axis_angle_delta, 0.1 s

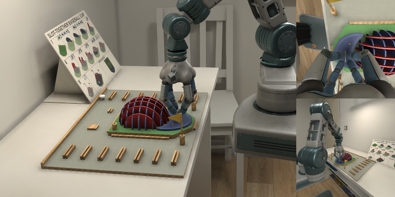R 361 64 832, 0 0 -100, 83 -56 0, 20, tips 0 -20 157, 19 0 157, 0 19 158, -19 0 157. Base. Camera -162 1407 1426, 39 -84 -36, -91 -41 -5

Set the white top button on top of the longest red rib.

position: 0.0 0.0 0.5; gripper: 1.9; thumb: 0.0 0.1 0.0; index: 0.0 0.0 0.0; middle: 0.0 0.0 0.0; ring: 0.1 0.0 0.0
base: 0.0 0.0 0.0
